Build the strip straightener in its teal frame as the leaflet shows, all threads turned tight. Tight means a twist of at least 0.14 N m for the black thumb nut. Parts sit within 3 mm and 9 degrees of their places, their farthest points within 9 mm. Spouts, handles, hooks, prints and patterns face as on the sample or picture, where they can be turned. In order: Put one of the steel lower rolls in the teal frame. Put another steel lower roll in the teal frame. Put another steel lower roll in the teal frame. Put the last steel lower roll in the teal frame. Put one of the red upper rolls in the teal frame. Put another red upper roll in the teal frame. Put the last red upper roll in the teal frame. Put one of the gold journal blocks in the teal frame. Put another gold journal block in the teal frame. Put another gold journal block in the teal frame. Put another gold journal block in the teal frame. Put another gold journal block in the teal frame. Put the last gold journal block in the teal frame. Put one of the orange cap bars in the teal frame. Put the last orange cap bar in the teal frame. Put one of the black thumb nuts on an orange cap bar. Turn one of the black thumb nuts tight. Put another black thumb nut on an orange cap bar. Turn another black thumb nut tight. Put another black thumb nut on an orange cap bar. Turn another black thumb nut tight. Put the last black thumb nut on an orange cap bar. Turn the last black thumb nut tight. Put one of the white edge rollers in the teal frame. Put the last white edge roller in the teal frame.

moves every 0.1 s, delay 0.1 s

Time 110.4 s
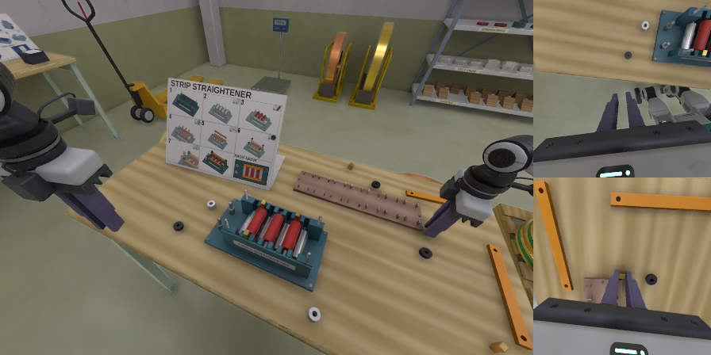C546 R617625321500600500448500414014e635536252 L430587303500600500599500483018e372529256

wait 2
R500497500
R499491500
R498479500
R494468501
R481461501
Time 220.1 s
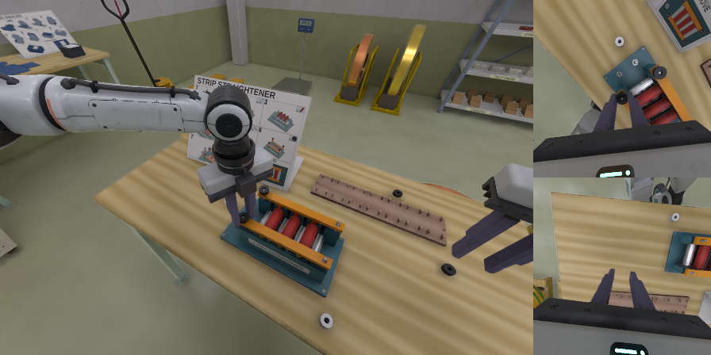C546 R594587287499600500416499554035e635503226 L492602317499600500585501553025e419527303

R515502502502499500500e503506489
R518504501502499500500e505510487
R521506501502498500500e506513486
R523508501502497500500e506515486
R524510500502496500500e506518485
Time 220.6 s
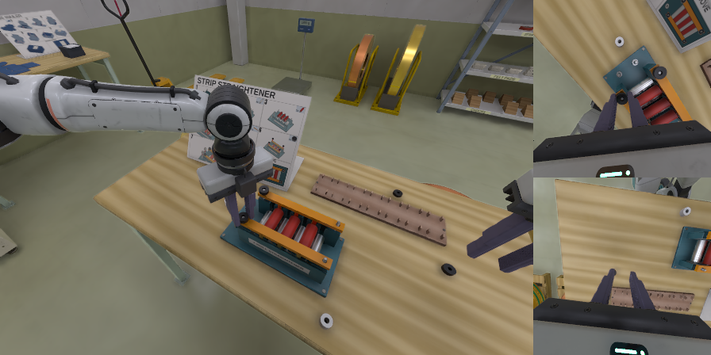C546 R604589288498600503414497552035e638508220 L492602317499600500585501553025e419527303

R523513500502495500500e506521486
R521517500501493501500e506524490
R518520500501491501500e505525493
R514522501501490500500e505527495
R510524502500488500500e504528502
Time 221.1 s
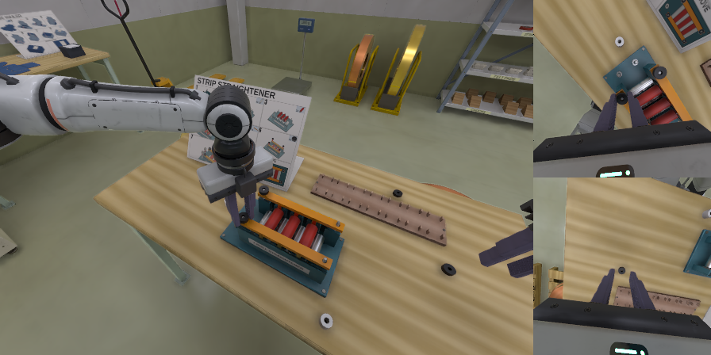C546 R615598288495600506408493539035e641521213 L492602317499600500585501553025e419527303

R506525503499486500500e504527504
R503525505499485500500e502525509
R500523507500485499500e502523512
R498523507499484498500e501522512 Le500500499
R497520508499484498500e500518514 Le500500499
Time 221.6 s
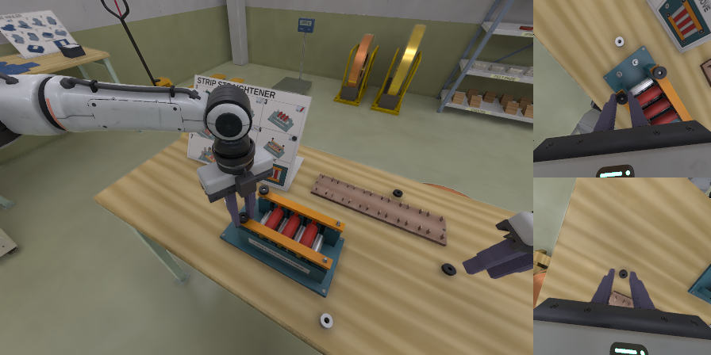C546 R617612290494600503401494513035e643535216 L492602317499600500585501553025e419526303

R497516510500485498500e500513516
R498514509500486497500e499511514
R497512507499488497500e499509513
R497509506499490497500e499506512
R499506505500492498500e499503509
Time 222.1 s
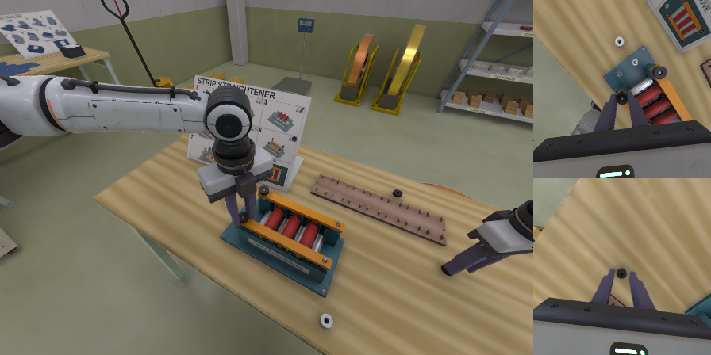C546 R616620295498600501401498486035e642543224 L492602317499600500585501553025e419527303

R500503503500494499500
R500501502
hold
hold
L500500500500501500510
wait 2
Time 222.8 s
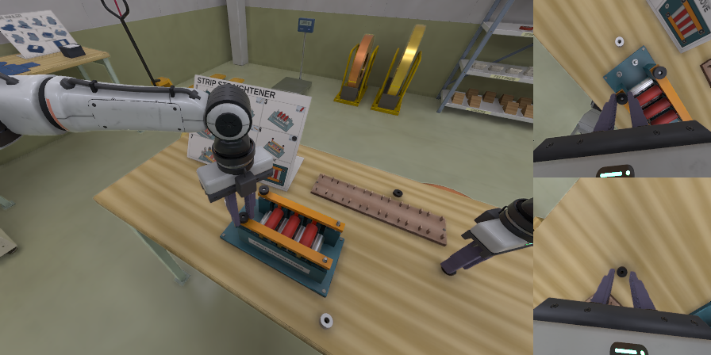C546 R615621296500600500402500479035e642544227 L492602317499600500585501553025e419527303

hold
R500501500500500500504
R500503500
R500506500
R499510500
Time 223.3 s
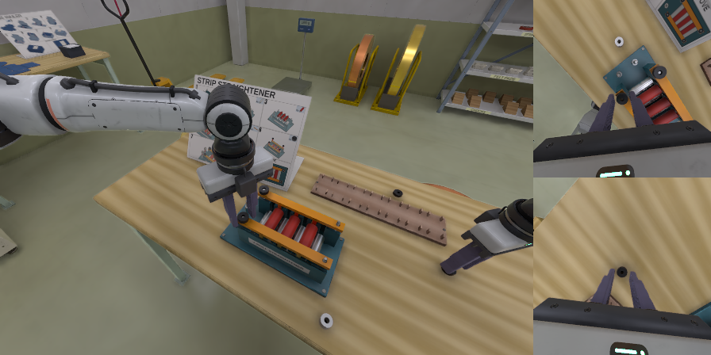C546 R615622297500600500402500479038e642544227 L492602317499600500585501553035e419527303

R499513500
R500511501499500499500
R501507500
R500504500500500500500
hold
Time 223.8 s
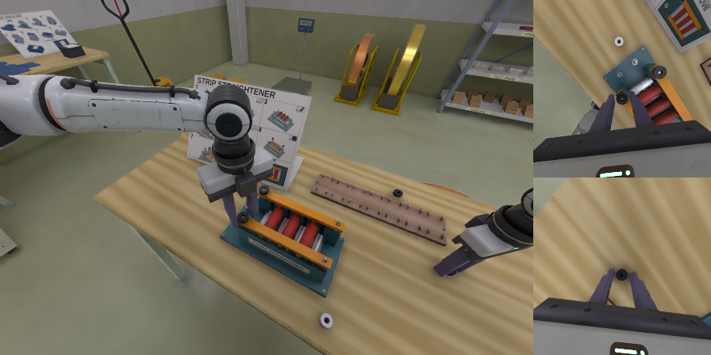C546 R615627297501600499402500479039e642546228 L492602317499600500585501553035e419527303

hold
R500500500500500500461
hold
hold
hold
hold
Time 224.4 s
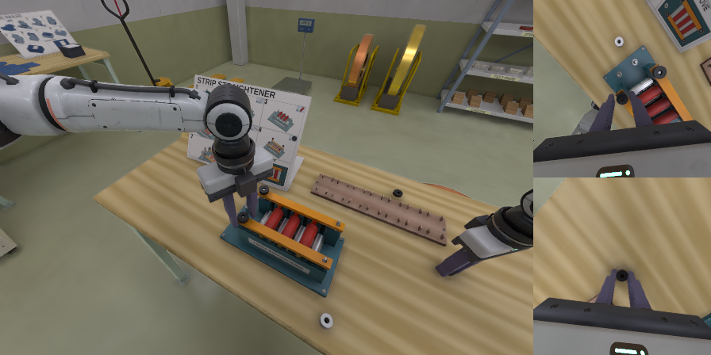C546 R615628297500600500402500479025e642546228 L492602317499600500585501553035e419527303

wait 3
R500496500 L500497500
R499490500500499500500 L500491499
R493477502500495500500 L497480499e497487497
R485464504500490500500 L491471498e491484494
R474458506500483500500 L476470495e478486488
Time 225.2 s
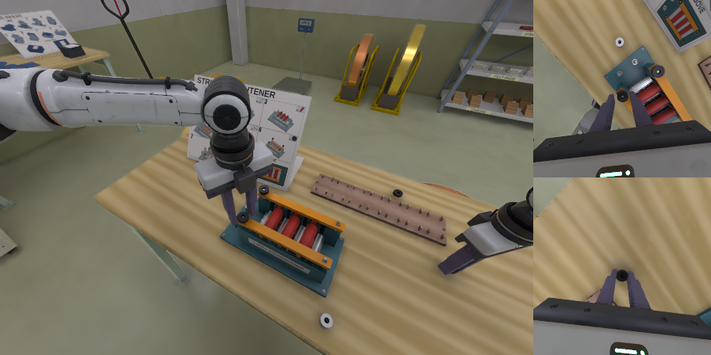C546 R614622297500600500403500476025e642545228 L491598316499600500585501553035e418524302

R464458509500477500500 L461475491e464492481
R458460510499473500500 L451485489e455497474
R455464511499470500500 L445495487499500500500e451504468
R451473512500468500500 L443499487e450508462
R447482513500466500500e480503548 L442500487e454510458
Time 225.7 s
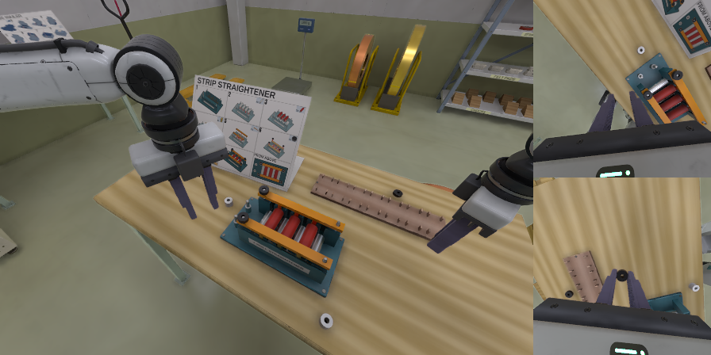C546 R594600302500600500423500436025e638547243 L469587311500600500585500553035e397521290

R445491514500464500500e476497548 L442501487e458512454
R444497515500463501500e474491545 L444501487e463513452
R444500514500463501500e470491543 L448500488e471512454
R445500513500464501500e467495540 L455500490
R452502512501469501500e470492532 L470500493
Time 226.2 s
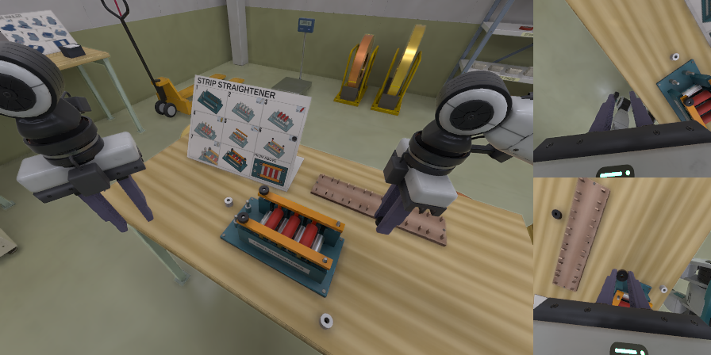C546 R564595309501600499482500402025e624545269 L439587304500600500585500553035e376528264

R463505510501476501500e476490523 L485500496
R479507506501486501500e486497512 L495500499
R492507502500494501500 L499500500500500500500
R498505500
R499504500
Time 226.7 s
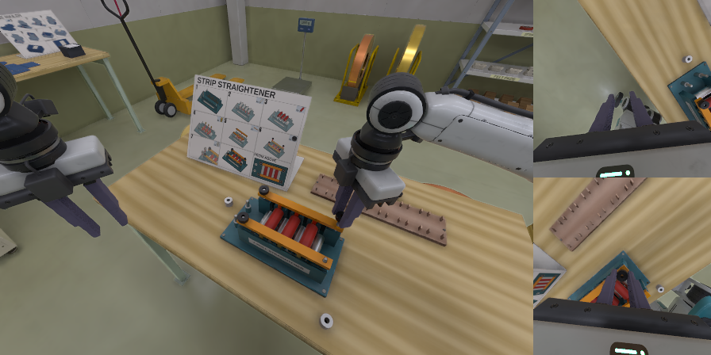C546 R547597314500600500521500402025e613542280 L430587302500600500585500553035e372530256

hold
hold
hold
R500500500
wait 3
R500501500
R500502500
R500503500
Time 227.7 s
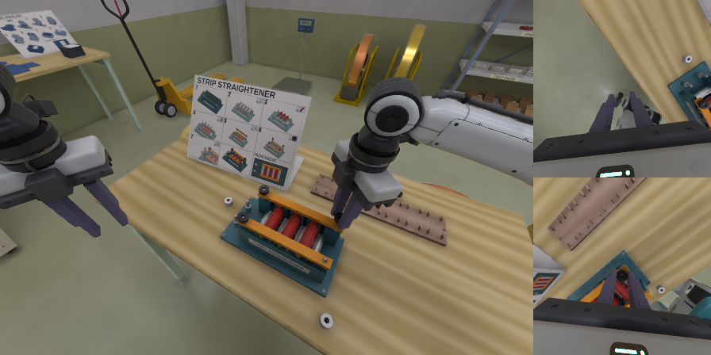C546 R547599314500600500521500402025e613543280 L430587302500600500585500553035e372530256

R500503500
R500503500
R500504500
R500504500
R500505500
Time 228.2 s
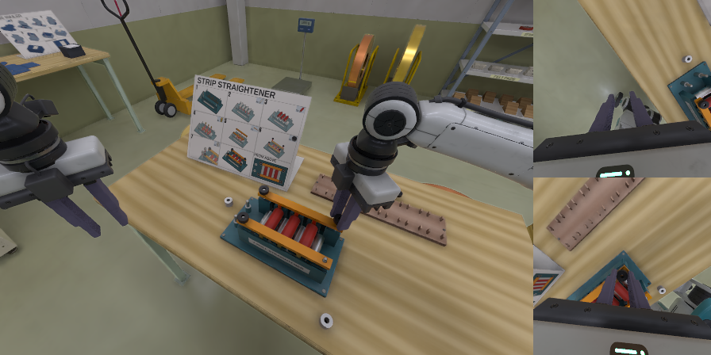C546 R547600314500600500521500402025e613544280 L430587302500600500585500553035e372530256

R499503500500499500500
hold
hold
R499502500500518500500
R499502500500537500500
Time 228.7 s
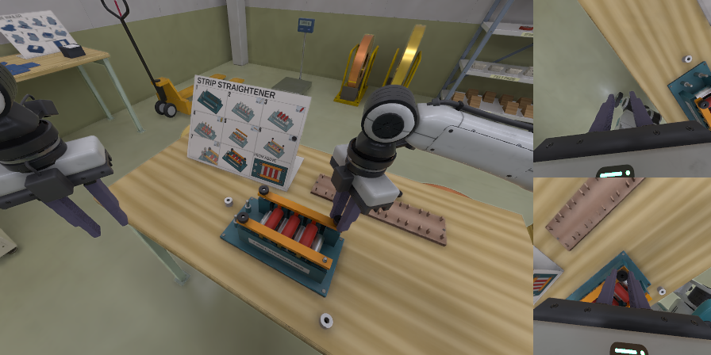C546 R547601314500600500521500402025e613544280 L430587302500600500585500553035e372530256

R499502500500546500500
R499502500500551500500
R499502500500553500500
R499502500500552500500e500500500
R499502499500546500500
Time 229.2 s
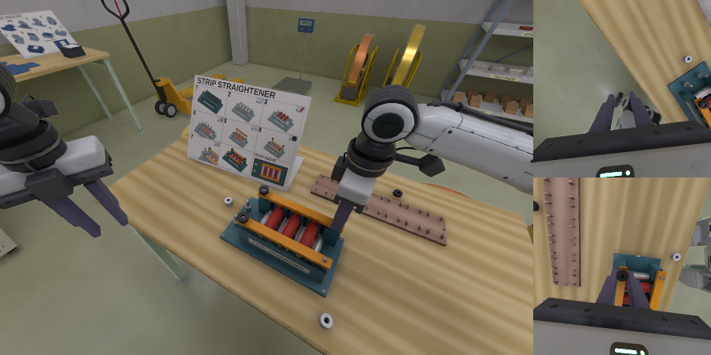C546 R547601314500600500440500420025e612546280 L430587302500600500585500553035e372530256

R499502499500538500510
R499502499500522500505
hold
hold
hold
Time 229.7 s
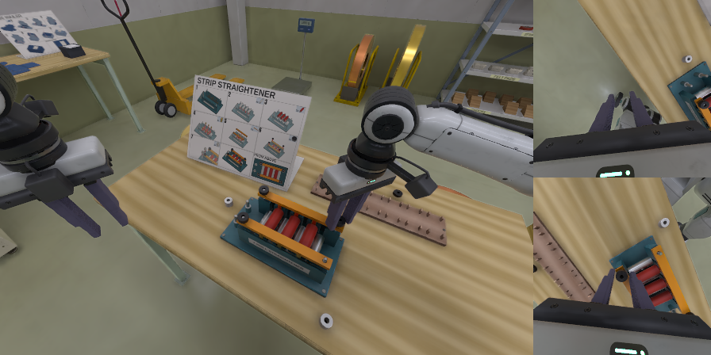C546 R547602313500600500407500463030e613546280 L430587302500600500585500553035e372530256

R500499500500501500500
R500500499
R502500495
R505500492
R506500498
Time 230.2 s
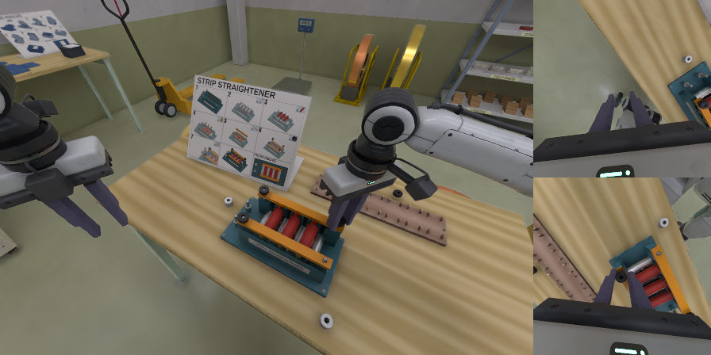C546 R547602312500600500407500464030e613546279 L430587302500600500585500553035e372530256

R504500507500499500500
R498500515
R494500520
R492500513
R493500501
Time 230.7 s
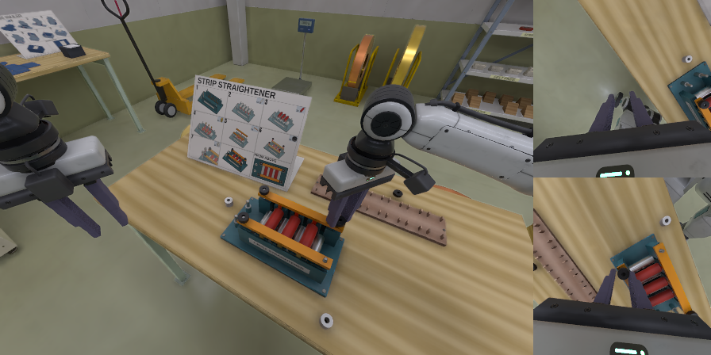C546 R547602316500600499407499462030e612547281 L430587302500600500585500553035e372530256

R497500489500499499500
R502500481
R505500480500499501500
R507500486
R505500499
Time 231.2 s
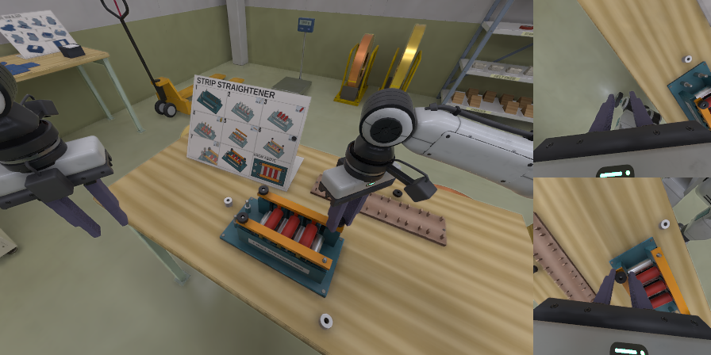C546 R547602312501600500408501462030e613547279 L430587302500600500585500553035e372530256

R503500511499499500500
R497500518
R493500520
R492500512501500499500
R493500501
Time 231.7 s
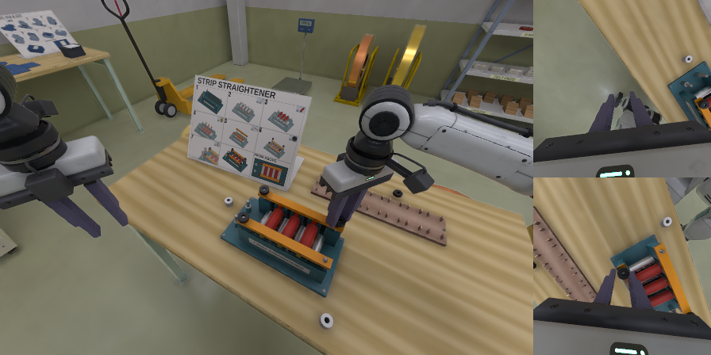C546 R546602316500600499408500460030e611547281 L430587302500600500585500553035e372530256

R497500488501499500500
R503500481
R506500480499499501500
R507500486
R505500499
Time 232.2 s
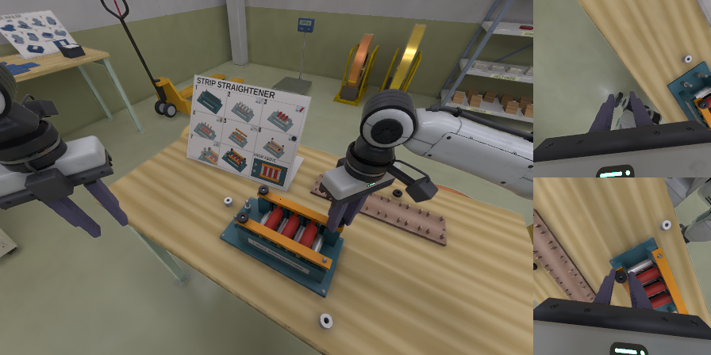C546 R547602312501600500409501459030e613547279 L430587302500600500585500553035e372530256

R503500511500499500500e500496501
R497500518
R493500520
R492500512500500500500
R493500501
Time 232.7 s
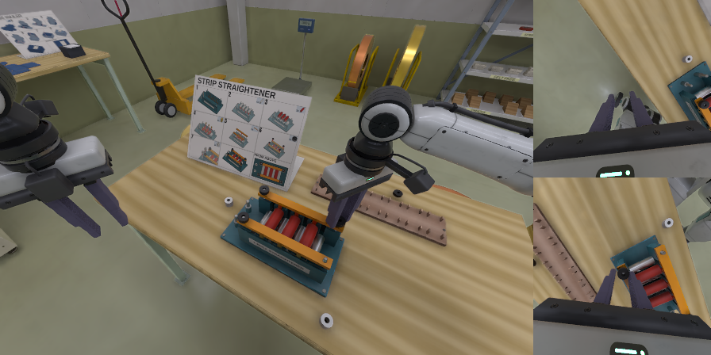C546 R546602316500600500409500458030e611546281 L430587302500600500585500553035e372530256

R497500488
R503500481
R506500480500499500500
R507500486
R506499499499499501500
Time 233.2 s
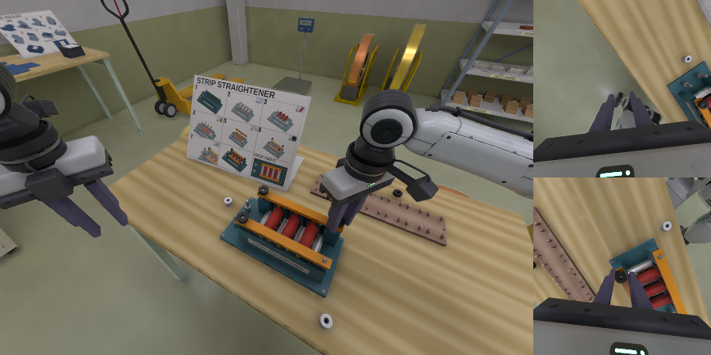C546 R547602312501600501409501458030e613547279 L430587302500600500585500553035e372530256

R503499511499499501500
R496500518
R492501520
R492500512501500499500
R493500501
